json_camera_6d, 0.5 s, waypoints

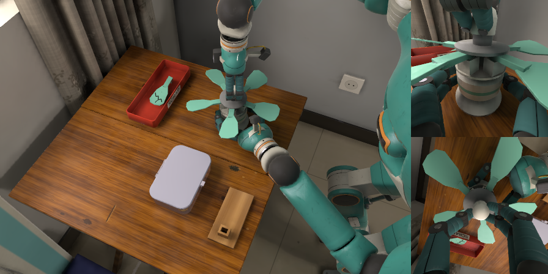R 69 -121 917, 4 57 82, 6 82 -57, 18, tips 0 -17 145, 12 21 146, -12 16 146. L 76 -70 983, -46 -63 62, 88 -41 24, 68, tips 0 43 145, 12 -41 146, -12 -42 146. Base. Camera 1451, -4 -57 -82
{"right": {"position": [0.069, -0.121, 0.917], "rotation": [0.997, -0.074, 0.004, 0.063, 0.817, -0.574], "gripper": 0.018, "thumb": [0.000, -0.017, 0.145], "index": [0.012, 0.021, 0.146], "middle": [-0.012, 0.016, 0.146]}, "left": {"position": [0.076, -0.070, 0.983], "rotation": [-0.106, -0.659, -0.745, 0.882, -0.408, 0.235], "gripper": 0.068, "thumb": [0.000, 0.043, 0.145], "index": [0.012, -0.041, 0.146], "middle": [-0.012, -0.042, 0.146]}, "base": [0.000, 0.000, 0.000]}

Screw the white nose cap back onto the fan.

{"right": {"position": [0.071, -0.122, 0.917], "rotation": [0.593, 0.646, -0.481, -0.804, 0.505, -0.314], "gripper": 0.003, "thumb": [0.000, 0.006, 0.133], "index": [0.012, 0.000, 0.138], "middle": [-0.012, -0.001, 0.139]}, "left": {"position": [0.076, -0.069, 0.983], "rotation": [-0.106, -0.658, -0.745, 0.882, -0.409, 0.235], "gripper": 0.054, "thumb": [0.000, 0.008, 0.137], "index": [0.012, -0.011, 0.138], "middle": [-0.012, -0.011, 0.140]}, "base": [0.000, 0.000, 0.000]}
